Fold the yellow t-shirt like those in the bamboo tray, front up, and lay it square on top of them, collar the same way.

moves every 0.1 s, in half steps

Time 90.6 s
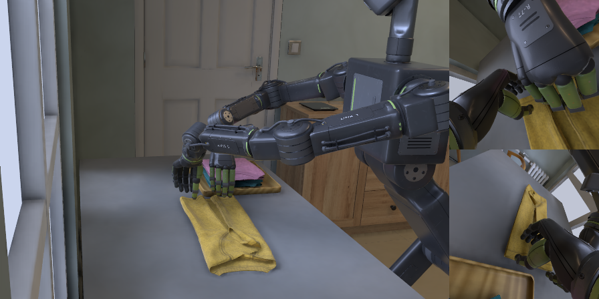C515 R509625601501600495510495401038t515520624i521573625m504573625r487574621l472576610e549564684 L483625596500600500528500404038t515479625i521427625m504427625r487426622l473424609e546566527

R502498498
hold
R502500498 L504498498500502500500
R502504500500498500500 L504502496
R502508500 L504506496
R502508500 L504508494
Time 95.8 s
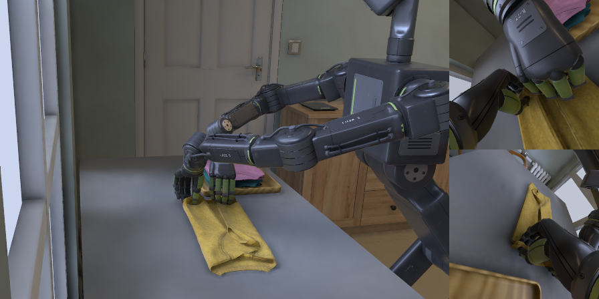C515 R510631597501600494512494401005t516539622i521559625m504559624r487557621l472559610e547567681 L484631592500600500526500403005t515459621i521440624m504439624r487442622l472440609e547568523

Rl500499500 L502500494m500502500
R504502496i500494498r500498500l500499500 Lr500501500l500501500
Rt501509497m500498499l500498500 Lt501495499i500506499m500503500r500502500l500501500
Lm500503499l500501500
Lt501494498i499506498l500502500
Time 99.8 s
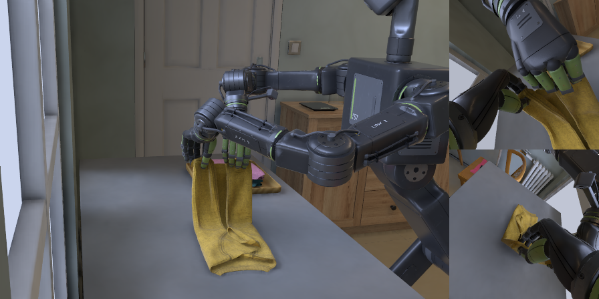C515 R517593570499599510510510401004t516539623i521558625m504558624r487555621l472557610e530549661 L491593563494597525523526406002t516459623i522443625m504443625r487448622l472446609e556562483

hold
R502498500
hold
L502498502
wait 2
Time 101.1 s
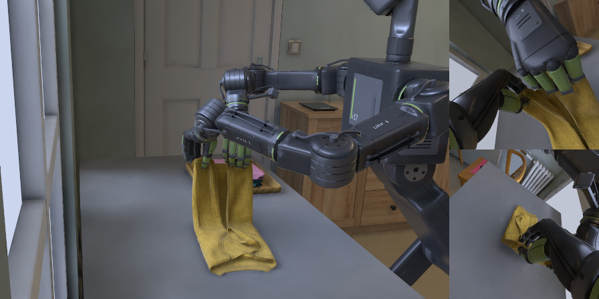C515 R517592567499599511510511401004t516539623i521558625m504558624r487555621l472557610e529548659 L492592561494596527523528407002t516459623i522443625m504443625r487448622l472446609e556562482

R508490471504500500500 L508488469504500502500e512496479
R508490469 L508488469506500502500
R509490467504500500500 L509490467506500500500
R511492465 L509492465506502500500
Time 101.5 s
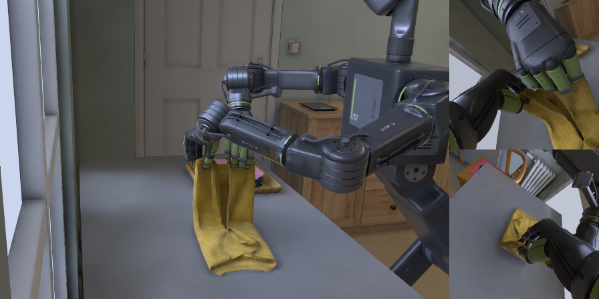C515 R518591560499599514510514402004t516539623i521558625m504558624r487555621l472557610e526547652 L493590554493595531523531408002t516459623i522443625m504443625r487448622l472446609e560562476

R511492463504502500500 L509492463506502502500
R511494461 L511496459506500502500
R513494459504500502500 L513496459506500500500
R514498455e492490449 L512498455506500500500
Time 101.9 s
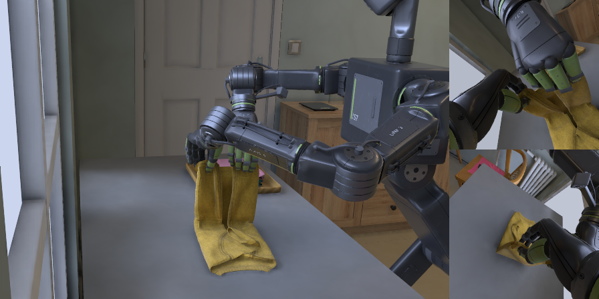C515 R521590551498599517509517402004t516539623i521558625m504558624r487555621l472557610e524545643 L495589546492593535522536409002t516459623i522443625m504443625r487448622l472446609e565564471

R514500453504500500500e494492449 L512500453506500502500
R512504451e496496448 L512506451506500502500
R512508449504502500500 L512508449508502501500
R514514449504502500500 L512512449508502501500
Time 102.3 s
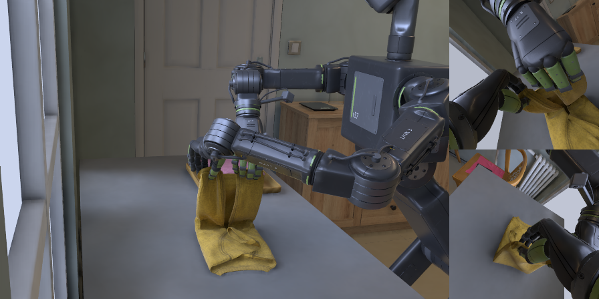C515 R522591542498598519509519402004t516539623i521558625m504558624r487555621l472557610e523544631 L497591536491592539521540411002t516459623i522443625m504443625r487448622l472446609e571566466

R514514451504500500500 L512514449506500502500
R514514453504500500500 L512516451506500502500
R514516455504500502500 L514516455508500501500
R511520459504500502500 L511520459508500503500
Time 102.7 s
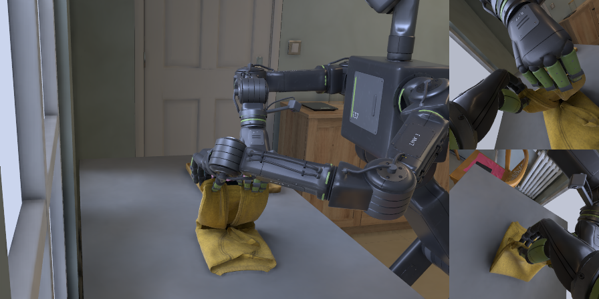C515 R525595531498597523508523403004t516539623i521558625m504558624r487555621l472557610e524545619 L500594525490589544520545413002t516459623i522443625m504443625r487448622l472446609e577569463

R511522461504502500500 L511524459506502502500e517512489
R511528461504502500500e512508451 L509528461506502500500e515512491
R511532463504500500500 L509532463508500501500e512514495
R509530467 L509532467508500503500e512516501
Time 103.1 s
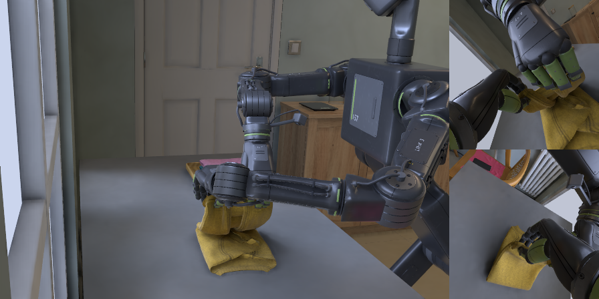C515 R527601522498596527508527404004t516539623i521558625m504558624r487555621l472557610e526546608 L501601516489586549519550416002t516459623i522442625m504443625r487448622l472446609e581572461

R510534471502500500500 L510534471506500502500
R508534475504502502500 L508534475506500502500
R508532477504502500500 L508534477506500500500
R508532479504500500500 L508532481506502500500
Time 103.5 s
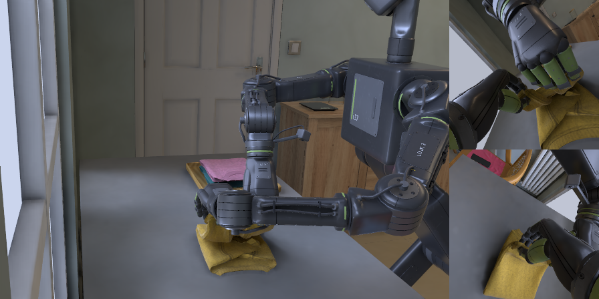C515 R528610515498595530507530405004t516539623i521558625m504558624r487555621l472557610e529550600 L503609509488583554518555419002t516459623i522442625m504443625r487448622l472446609e583576462

R507530483504500500500 L507530483506502502500
R507530485 L507532485506500502500
R507530487502500502500 L505530486506500500500
R505528490502500502500 L505528490504500500500
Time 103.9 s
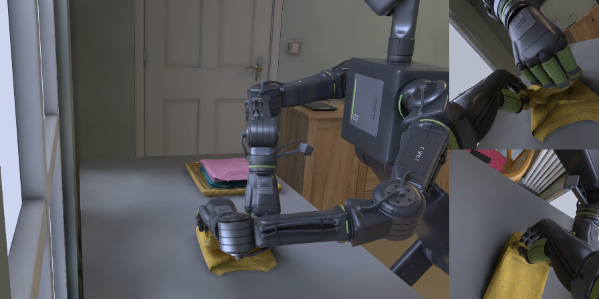C515 R530617512497595532507532406004t516539623i521558625m504558624r487555621l472557610e532554595 L504616506488580558517559421002t516459623i522442625m504443625r487448622l472446609e583579464

R505526492502500500500 L505526492504500502500
R504522494502502500500e515526483 L505524492504500502500
R504520494502500500500 L504520496
R502510498502500500500 L504510498
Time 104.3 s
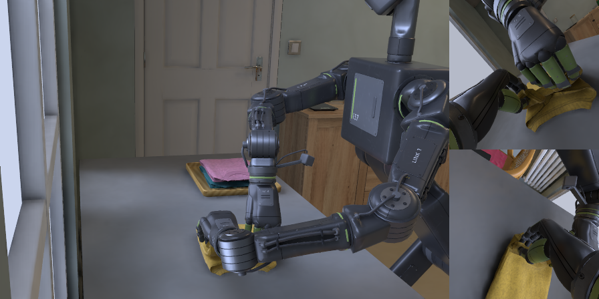C515 R530621510498594534507534406004t515539623i521558625m504558624r487555621l472557610e535558591 L505621504487579560516561423002t516459623i522442625m504443625r487448622l472446609e582581466

R502502502 L502502500500500500500
hold
R502498502
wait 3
R502498504 L502496504
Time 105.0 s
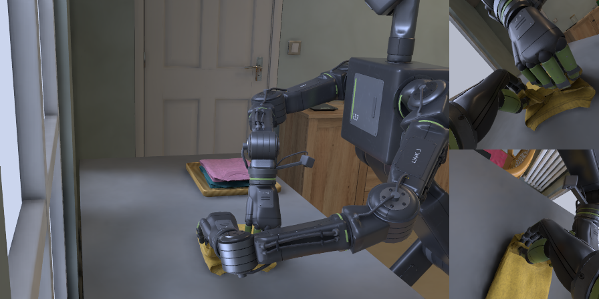C515 R530622510498594534507534406004t515539623i521558625m504558624r487555621l472557610e536558591 L505622504487579560516562423002t516459623i522442625m504443625r487448622l472446609e582582466

hold
hold
hold
R504504502 L502504502
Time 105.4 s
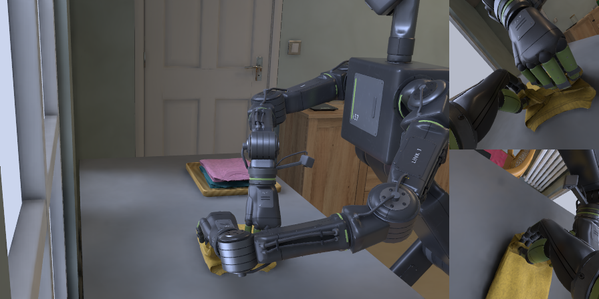C515 R530622510498594534507534406004t515539623i521558625m504558624r487555621l472557610e536558591 L505621504487579560516561423002t516459623i522442625m504443625r487448622l472446609e582582466

R504508500 L502510500
R502510500 L502510500
R502510500 L502506500
R504506500t500503499i500499500m500502501r500504501l500504500 L502504500t500497498i499503498m500500499r500496500l500496500
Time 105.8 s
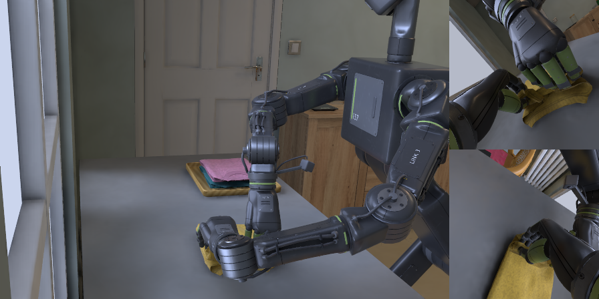C515 R530625510498594534507534406004t515539623i521558625m504558624r487555621l472557610e536560590 L505624504487579560516562423002t516459623i522442625m504443625r487448622l472446609e582582467

R504502498t500491501i500507500m500508501r500509500l501508500 L502500500t500509501i499493500m500492500r500489500l499491500
R502498498498500500500t500484501i500512500m500512501r500514500l499514500 L502498498496500500500t499518501i500487500m500487500r501485500l500483500
R502498500496500500500t500483502i500512501m500510501r500509499l500512500 L502496498490500497500t499518502i500487501m500488501r501490500
R500496500492500499500t500490501i500507501r500508500l500508500 L504494498486500497500t500511501r500491500l501491500
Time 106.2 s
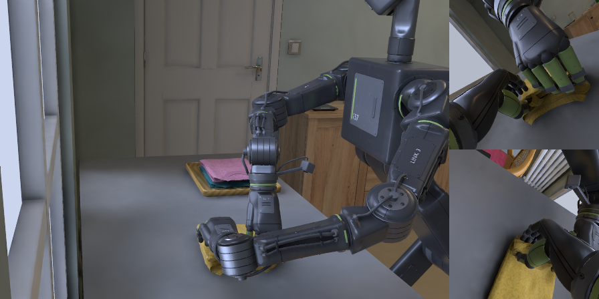C515 R531625509498595532507532406032t515524624i521571625m504570625r487568621l472571610e537560590 L505624503488582557517558420032t515476624i521429626m504430625r488433622l472429610e582582467

R500496500492500499500l501504499 L504494500484500497500i500498500l501496500
R502496498490500501500 L504494500482500497500e501480484
R502496498490500501500l500501500 L502494498478500496500
R502498498490500499500 L502492496478500496500
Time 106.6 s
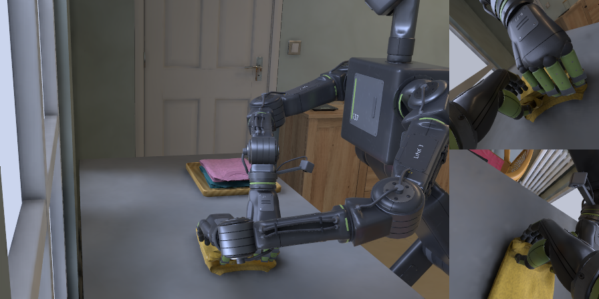C515 R530625508498596526507526404035t515522624i521571626m504571626r487572622l473574609e535562593 L505624502490588546518547414035t515478625i521429625m504428626r487429622l473427610e583578463

R502498498490500499500t500501500 L504494498478500494500t500499500
R502498496490500499500 L504494498480500494500
R500496496490500499500 L504496496480500496500
R500496496490500499500 L502496496482500499500
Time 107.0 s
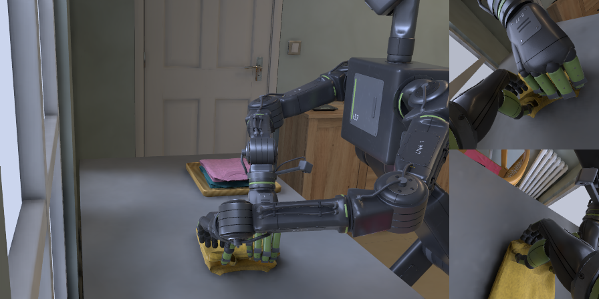C515 R530625506499598519507519402034t515523624i521571626m504571626r487572622l472574609e534563596 L506624500493595531520531407034t515477625i521429625m504428626r487429622l473427610e583574461

R502496494492502499500 L504496496484500497500
R503498492492502499500 L504496494486500497500
R503498490492500499500 L505496492486500497500
R503498490492500499500 L505498492484500497500
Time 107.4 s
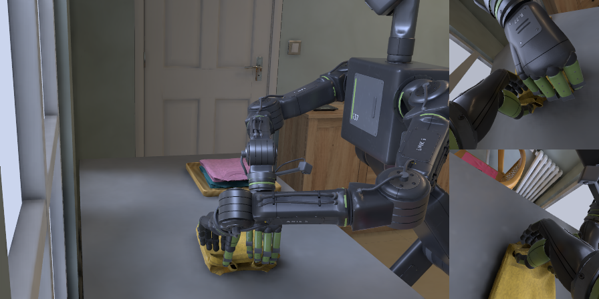C515 R531625504499599513507513401034t515523624i521571626m504571626r487572622l472574609e534565596 L507624498496598520521521404034t515477625i521429625m504428626r487429622l473427610e583572460

R503498488492502499500 L505498490484500497500
R503500486492502499500 L505498490486500497500
R503498484492502499500 L507498489486500497500
R503498484492502501500 L507498489486500497500
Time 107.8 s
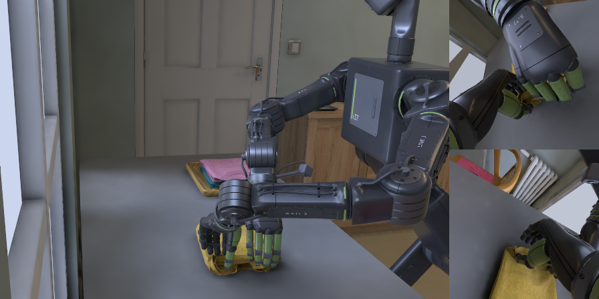C515 R531625500500600507505507400034t515523624i521571626m504571626r487572622l472574609e535566596 L507624494498600509521510403034t515477625i521429625m504428626r487429622l473427610e583569459

R503498484492502501500 L505498486486502497500
R503500484494500500500 L505498488486502497500
R503498484494500500500 L505498488486500499500
R503498486494502500500 L505498486488500499500
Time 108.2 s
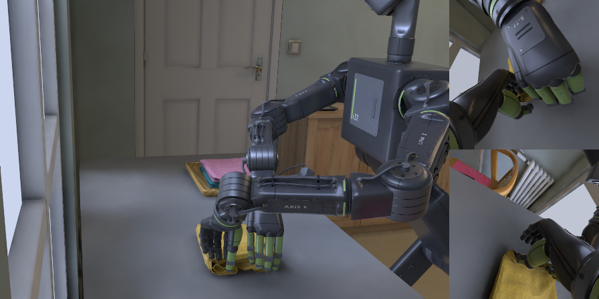C515 R531626496500600502505502400034t515523624i521571626m504571626r487572622l472574609e537568594 L508624491500600500521500402034t515477625i521429625m504428626r487429622l473427610e583567458

R503498486494502500500 L507498487490500497500
R503498488494502500500 L505498486492500497500
R503498488494502500500 L505498488494500500500
R503498492494500502500 L503498486496500500500
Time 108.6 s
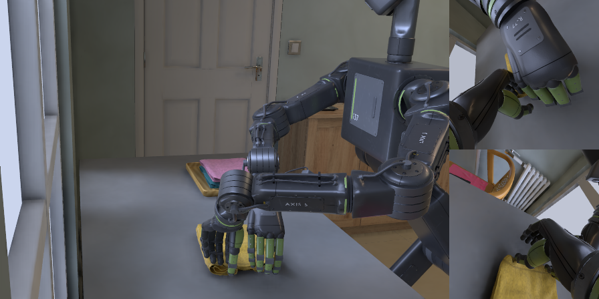C515 R532626493500600498503498400034t515523624i521571626m504571626r487572622l472574609e538569592 L509624487501600494521494402034t515477625i521429625m504428626r487429622l473427610e583566458

R505498492494500502500 L503496486
R502492494 L501492488
R502486496496500500500 L501486488
R502476498496500500500 L501476486502500500500e502484494
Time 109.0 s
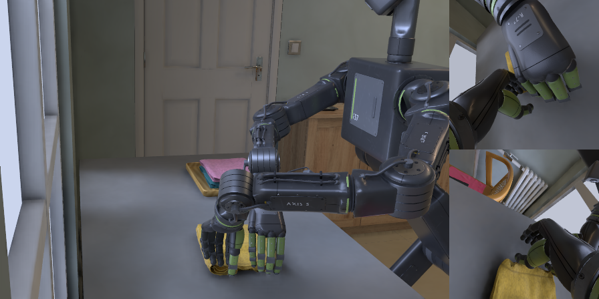C515 R532625491500600496503496400034t515523624i521571626m504571626r487572622l472574609e539569592 L509623485501600494521494402034t515477625i521429625m504428626r487429622l473427610e583566457

R502470498496500500500 L499470484506500502500
R502464498496500500500 L499464486508500503500
R504466498e494480502 L499466488508500501500
R502476500 L501476492506500500500
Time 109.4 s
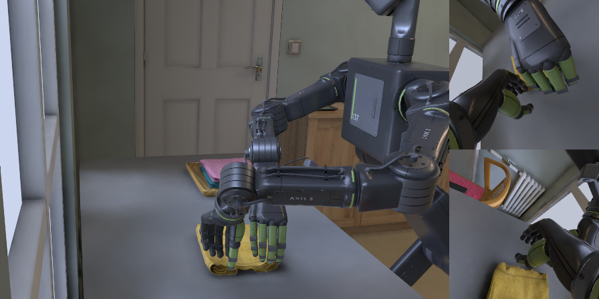C515 R532618490500600493503493400034t515523624i521571626m504571626r487572622l472574609e537566593 L509616481500600500521500402034t515477625i521429625m504428626r487429622l473427610e584563456

R502490502
hold
hold
R499494512t500495500i500504500m500505500r500505500l500504500 L502490496498498500500t500506500i500495500m500495500r500494500l500494500
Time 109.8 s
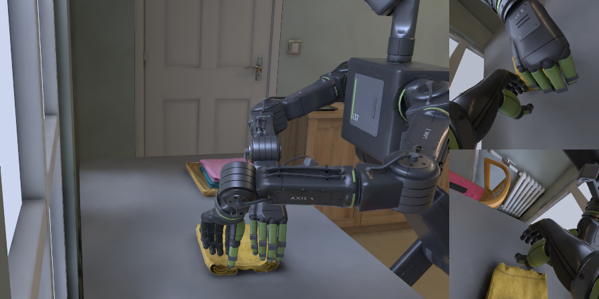C515 R532617490500600493503493400034t515522624i521572626m504571626r487572622l472574609e537565593 L509616481500600501521501402035t515478625i521429625m504428626r487428622l473426610e584562456

R494492522498498500500 L503482488498496500500t500517500i500483500m500485500r500484500l500483499
R492490527r500503500 L505476484500496500500t500528500i500472500m500476500r500473500l500478496
R492490531498496500500 L505476484500494500500t500528499i500476500m501477501r500477500l500481494
R489490535l500501500 L507472485500492500500m501480499r500485499l500488495
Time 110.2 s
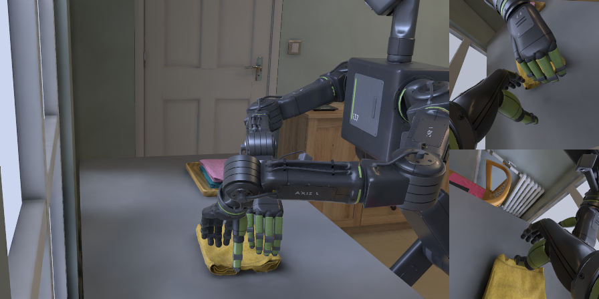C515 R530616496501600492505492400043t515518624i521575626m504576626r487576622l472578609e534566598 L509611477500600500525500403092t515507624i521399626m504402627r487400622l472402605e585561454

R487492541500496500500 L509470483500492500500t500508498i500493498m500489499r500491499
R484492545498496500500 L509468483500492500500l500496498
R482494551498496500500 L509468485500490500500
R477496560498494500500 L509468489500488500500l500498499
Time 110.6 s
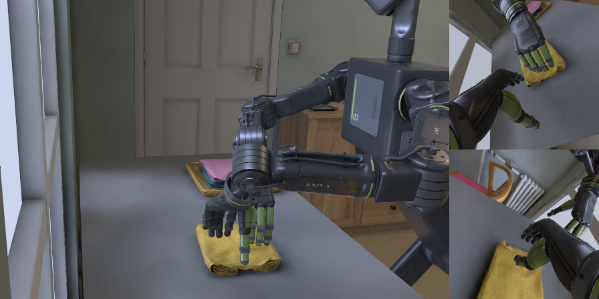C515 R527615504501600491508491401043t515518624i521575626m504576626r487576622l472578609e531567608 L511606473500600500531500405096t515512623i521395624m504394626r487394621l472397603e588558452

R475498568498494500500e485502561 L509468493500486500500
R470500578498494500500e486502571 L512466495500484500500
R465502588496494500500e490508577 L516466499500484500500
R465504592496494500500 L520468502500482500500
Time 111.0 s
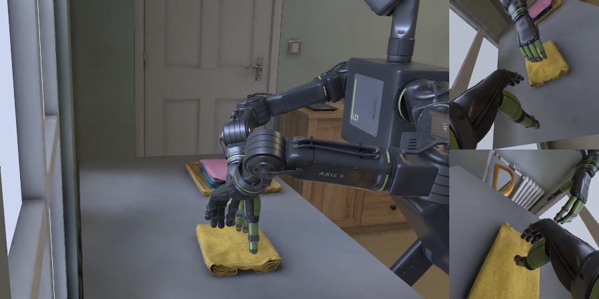C515 R520615520501599489512489401043t515518624i521575626m504576626r487576622l472578609e528568623 L513599472500600500541500409096t515512623i521394624m504394625r487394621l472396602e593556449

R465504592496494500500 L524470504500480500500
R467504584498494500500 L526470506500480500500
R470506574498496500500 L529472508500478500500
R479506559498496500500 L531474510500478500500
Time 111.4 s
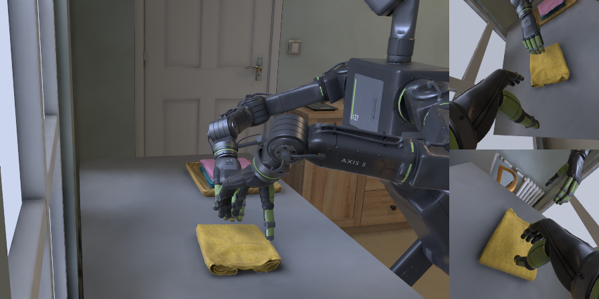C515 R513617538502599487516486402043t515518624i521575626m504576626r487576622l472578609e529570639 L518593473500600500555500416096t515512623i521394624m504394625r487394621l472396602e602553446

R484508547 L533476513500478500500
R489510533 L533476515500480500500
R494512524 L533478517500480500500
R497514518e503500510 L531480516500480500500
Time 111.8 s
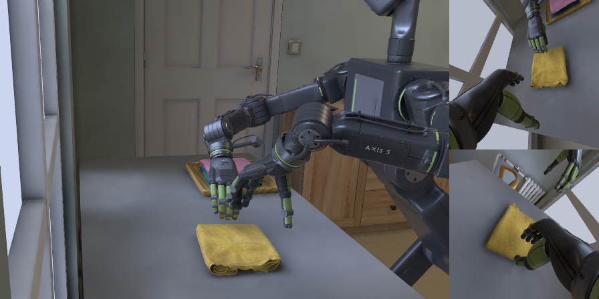C515 R510619545502599486517486403043t515518624i521575626m504576626r487576622l472578609e530572645 L525589475499600500567500426096t515512623i521394624m504394625r487394621l472396602e612549444

R499516516 L529482514500482498500
R499516510 L525486514500484498500
R500514506 L521488514500486500500
R500506504 L513492509
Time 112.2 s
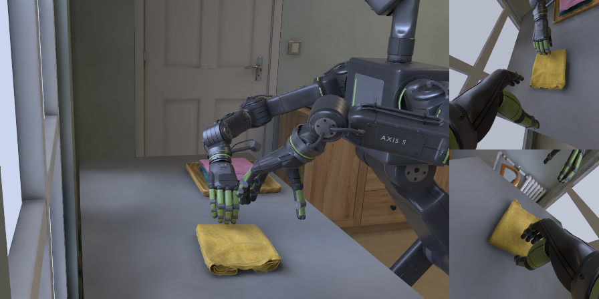C515 R510623547503599486517486402043t515518624i521575626m504576626r487576622l472578609e531573646 L530586478500600500577500436096t515512623i521394624m504394625r487394621l472396602e618546443

hold
hold
L502498502
hold
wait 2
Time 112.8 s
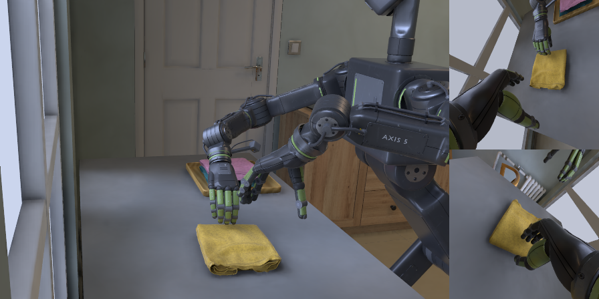C515 R510623547502599486517486402043t515518624i521575626m504576626r487576622l472578609e531573646 L531586478500600500576500435096t515512623i521394624m504394625r487394621l472396602e619546443

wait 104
R502502500
R502508500500498500500
R504512500500496500500
R502510500
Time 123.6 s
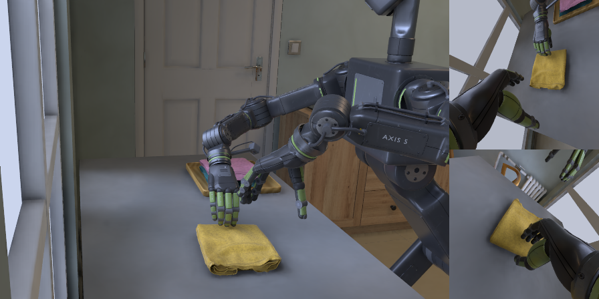C515 R510625547503599487519486403043t515518624i521575626m504576626r487576622l472578609e531574645 L531586478500600500576500435096t515512623i521394624m504394625r487394621l472396602e619546443

R502510498498496500500
R502510498
R502506500500498500500
hold
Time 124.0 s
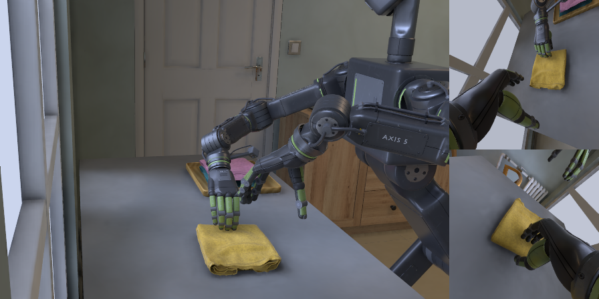C515 R510627546503599486520486403043t515518624i521575626m504576626r487576622l472578609e532575644 L531586478500600500576500435096t515512623i521394624m504394625r487394621l472396602e619546443

hold
hold
hold
hold
R500496504
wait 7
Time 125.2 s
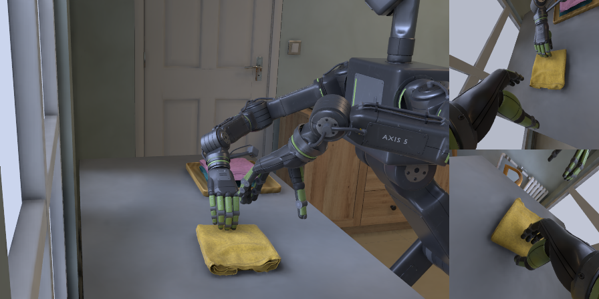C515 R510627547503599486521486403043t515518624i521575626m504576626r487576622l472578609e532575644 L531586478500600500576500435096t515512623i521394624m504394625r487394621l472396602e619546443

R502502502
R502506502
R502508502
R502508502
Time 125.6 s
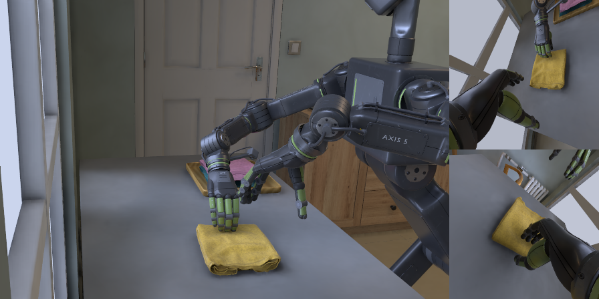C515 R510628547503599486521486403043t515518624i521575626m504576626r487576622l472578609e532576644 L531586478500600500576500435096t515512623i521394624m504394625r487394621l472396602e619546443

R502508502
R502508500
hold
R502502502
